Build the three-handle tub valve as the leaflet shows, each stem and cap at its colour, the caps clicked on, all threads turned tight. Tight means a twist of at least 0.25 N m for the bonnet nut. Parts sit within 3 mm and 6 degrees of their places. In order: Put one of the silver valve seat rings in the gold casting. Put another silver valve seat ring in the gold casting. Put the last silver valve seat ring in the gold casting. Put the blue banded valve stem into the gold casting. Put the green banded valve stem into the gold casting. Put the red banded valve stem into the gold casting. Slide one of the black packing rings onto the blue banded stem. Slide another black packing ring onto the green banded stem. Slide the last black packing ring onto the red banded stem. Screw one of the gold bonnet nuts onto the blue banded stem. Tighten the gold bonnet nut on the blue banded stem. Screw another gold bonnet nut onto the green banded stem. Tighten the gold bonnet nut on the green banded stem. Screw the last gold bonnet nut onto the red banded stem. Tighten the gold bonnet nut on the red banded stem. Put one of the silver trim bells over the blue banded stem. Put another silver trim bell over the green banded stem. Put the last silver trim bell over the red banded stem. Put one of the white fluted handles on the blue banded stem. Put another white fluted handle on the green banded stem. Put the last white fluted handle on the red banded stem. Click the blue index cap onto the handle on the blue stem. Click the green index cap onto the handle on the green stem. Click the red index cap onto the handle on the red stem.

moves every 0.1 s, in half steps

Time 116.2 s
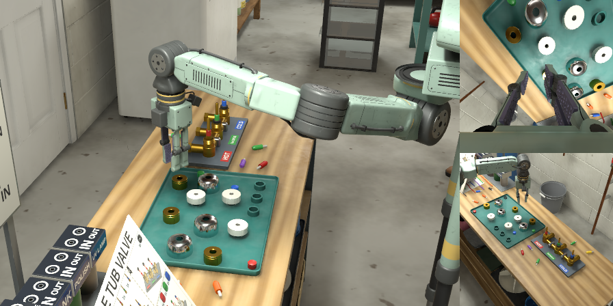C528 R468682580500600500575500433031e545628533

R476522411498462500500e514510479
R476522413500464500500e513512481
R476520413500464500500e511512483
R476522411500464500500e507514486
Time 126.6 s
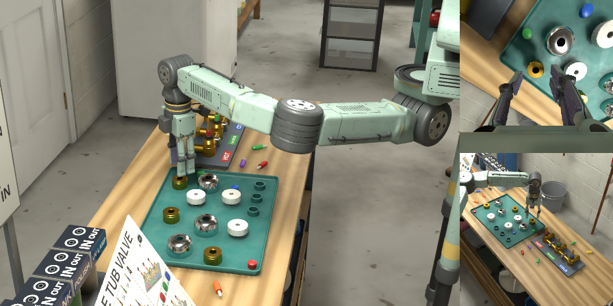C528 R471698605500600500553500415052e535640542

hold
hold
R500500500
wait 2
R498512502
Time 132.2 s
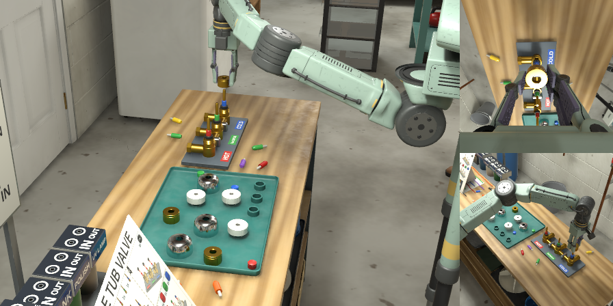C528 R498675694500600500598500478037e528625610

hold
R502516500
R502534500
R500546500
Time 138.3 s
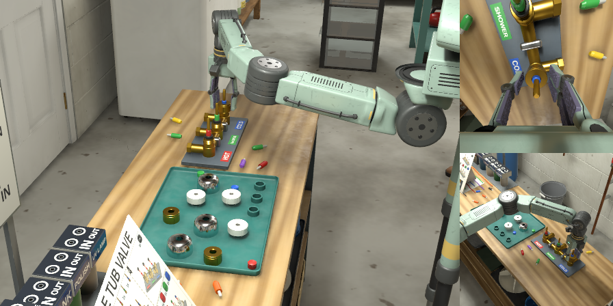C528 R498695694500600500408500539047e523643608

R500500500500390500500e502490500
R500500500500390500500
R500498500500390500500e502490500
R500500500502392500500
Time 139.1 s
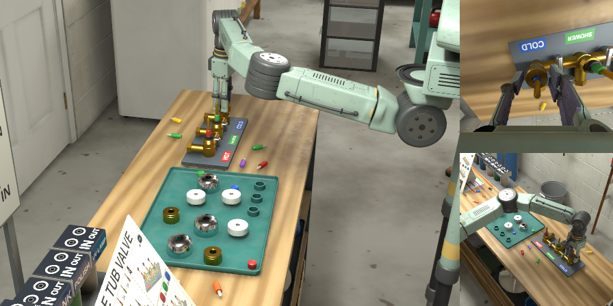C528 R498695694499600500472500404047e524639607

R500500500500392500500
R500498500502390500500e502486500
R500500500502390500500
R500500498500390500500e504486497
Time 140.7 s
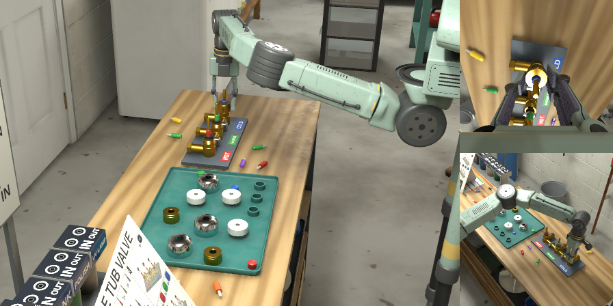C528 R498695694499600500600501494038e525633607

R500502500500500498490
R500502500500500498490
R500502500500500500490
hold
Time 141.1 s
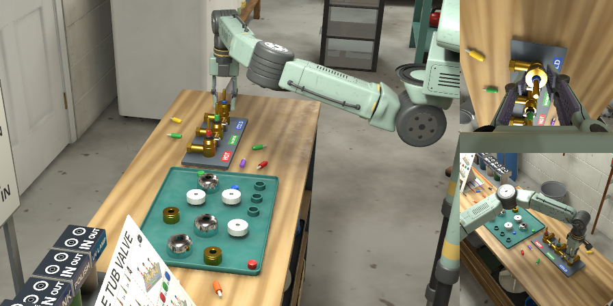C528 R498695694500600500600500494037e525633607

hold
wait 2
R500502500500544500500
R500502500500588500500e498510498
R500502500500610500500
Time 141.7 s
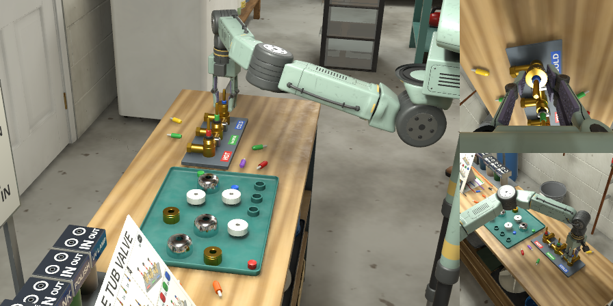C528 R498695694500600500590500456037e525634607

R500502500500612500500
R500502500500610500500e498510498
R500502500500610500500
R500502500500608500500
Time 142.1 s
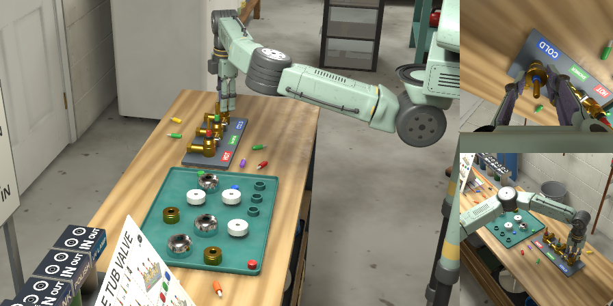C528 R498695694500600500531500405037e524637607

R500502500500610502500e497510496
R500502500500608502500
R500502500500610500500e498508500
R500500500500610500500
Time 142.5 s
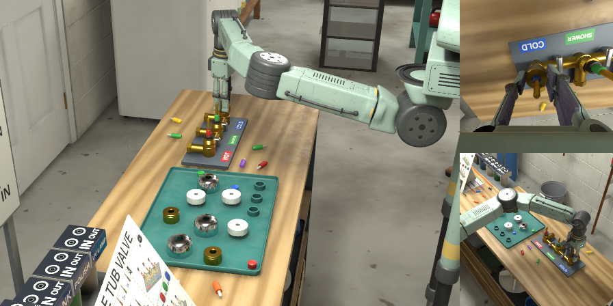C528 R498695694500600500463500407037e524639607

R500500500500610500500e498510500
R500500500500610500500
R500500500500608500500e500506498
R500500500500610500500
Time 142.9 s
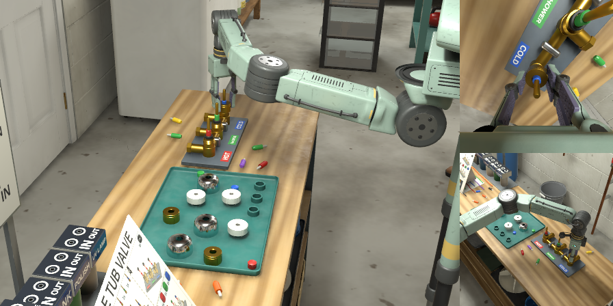C528 R498695694500600500405500470037e523641607

R500500500500608502500e498508500
R500500500500612502500
R500500500500610500500e500504500
R500500500500608502500
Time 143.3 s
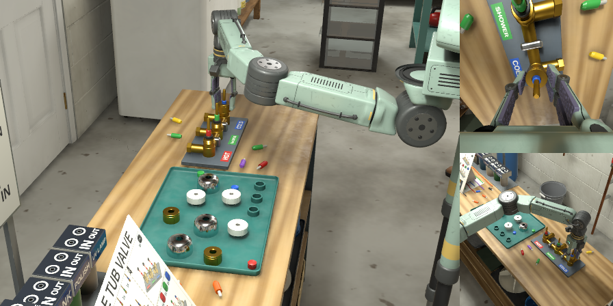C528 R498695694500600500412500547037e523643607

R500500500500610502500e498502502
R500500500500612500500
R500500500500610500500e500506498
R500500500500610500500
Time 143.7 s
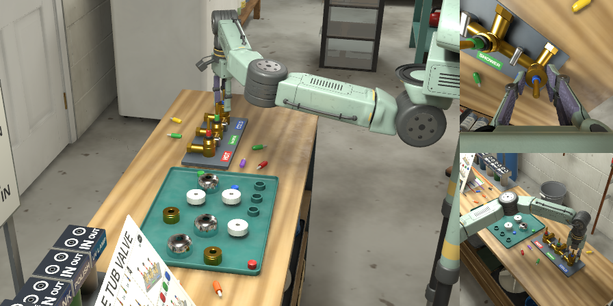C528 R498695694500600500462500593037e523644608

R500500500500610500500e500500500
R500500500500612500500
R500500500500610500500
R500500500500608500500e500506498
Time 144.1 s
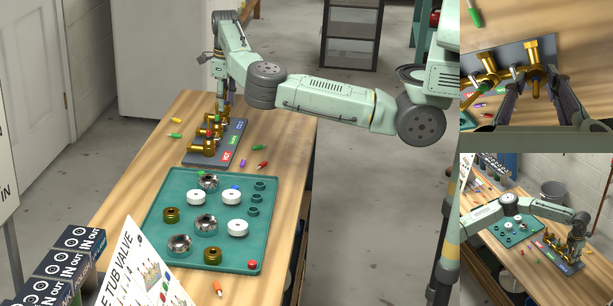C528 R498695694500600500549500587037e523646608

R500500500500608500500
R500500500500592500500e500500500
R500500500500570500510
R500500500500536500500
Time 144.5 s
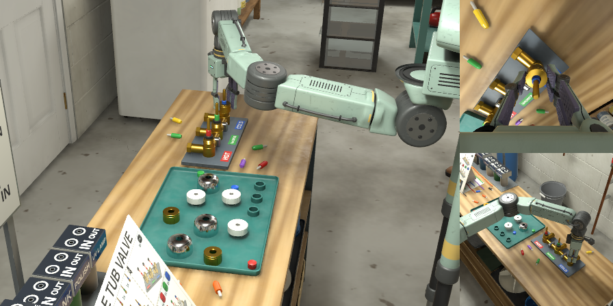C528 R498695694500600500589500545039e523646608

R500500500500514500500
hold
hold
hold
R500500500500456500500e501496496
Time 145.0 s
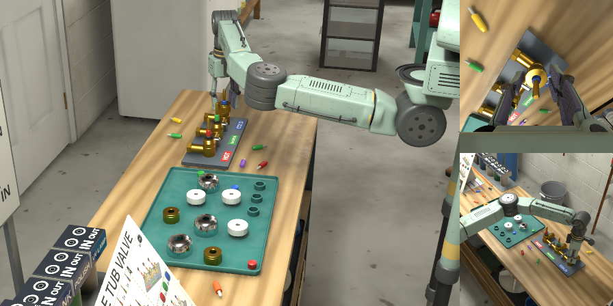C528 R498695694500600500590500543047e523646608

R500500500500412500500
R500500500500392500500e500494502
R500500500500388500500
R500500500500390500500e502490498
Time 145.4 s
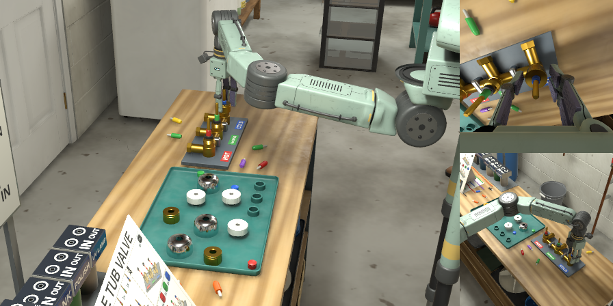C528 R498695694500600500550500587047e523645608

R502502500500392500500
R500500500500392500500
R500500500500390500500e501496496
R500500500500390500500
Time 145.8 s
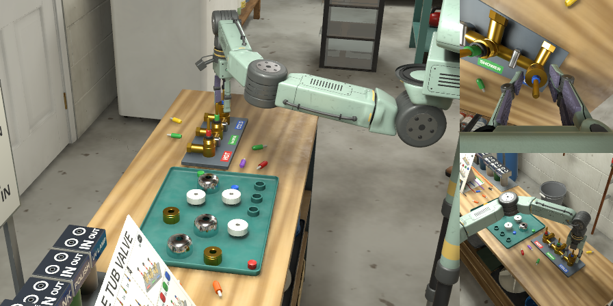C528 R498695694500600500464500593047e523644608

R500500500500390500500e502492498
R500500500502390500500
R500500500500390500500e502488500
R500500500500392500500
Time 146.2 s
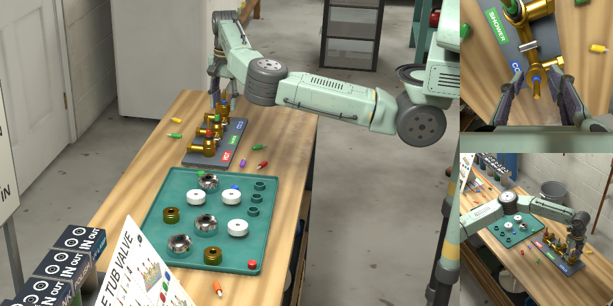C528 R498696694500600500408500539047e523643607

R500498500500390500500
R500500500502392500500e500496498
R500500500500390500500
R500500500500390500500e502488502
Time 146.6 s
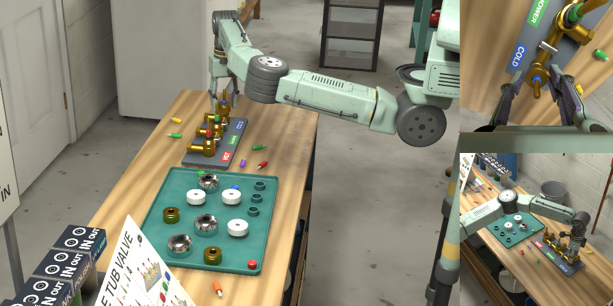C528 R498695694499600500408500462047e523642607

R500500500500392500500
R498500500500390500500e504488497
R500500500502390500500
R500500500502390500500e501490496
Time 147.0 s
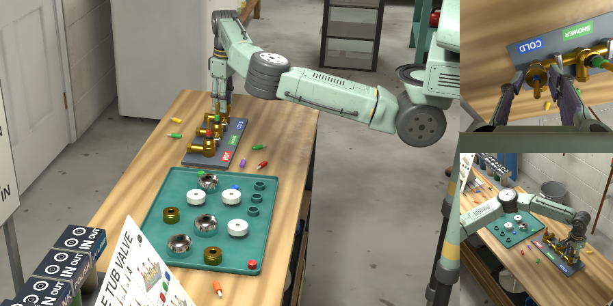C528 R498695694500600500453500412047e524639607

R500500500500392500500
R500500500500392500500e502488502
R500500500500392500500
R500500498500390500500e504486499
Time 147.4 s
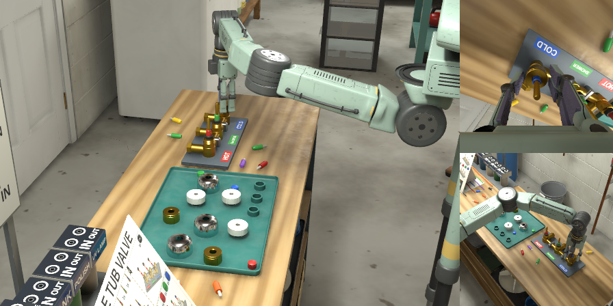C528 R498695694499600500539500408047e524637607

R500500500502388500500
R500500500502388500500e502488500
R500498500500394500500
R500500500500412500500e504484501
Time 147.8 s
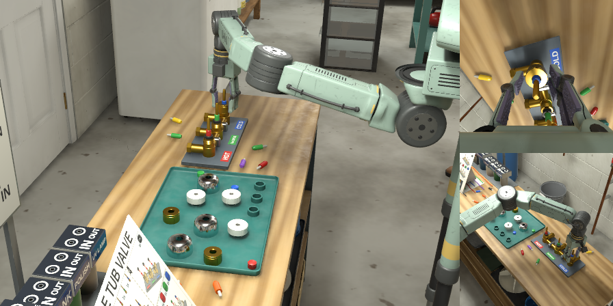C528 R498695694500600500593500464047e525635607

R500500500500434500500
R500500500500462500500
hold
hold
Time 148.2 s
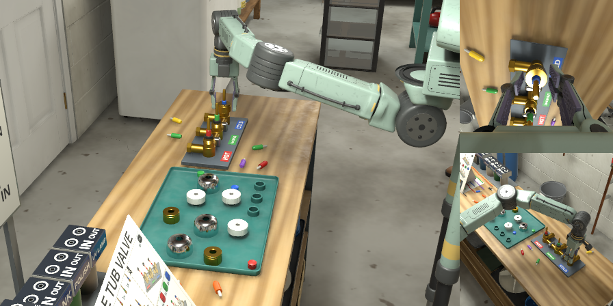C528 R498695694500600500600500494047e525633608

R500500500500500500460
R500500500500500500460
R500500500500500500460
R500500500500500500460
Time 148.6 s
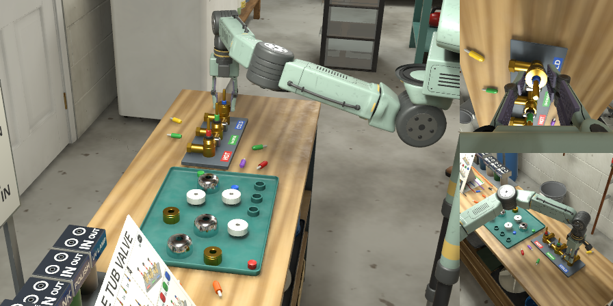C528 R498695694500600500600500494039e525633608

R500500500500500500490
R500500500500500500490
R500500500500500500490
hold
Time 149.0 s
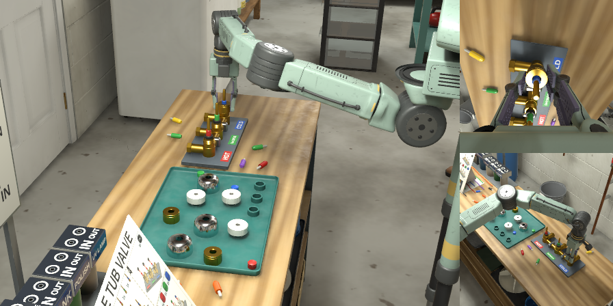C528 R498695694500600500600500494037e525633608

hold
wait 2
R500500500500544500500
R500500500500588500500e497510496
R500500500500610500500
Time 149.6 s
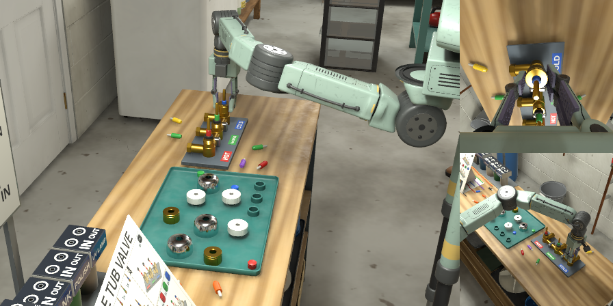C528 R498695694500600500597500474037e525635607

R500500500500610500500e496512501
R500500500500610500500
R500500500500608500500e498510498
R500500500500608500500
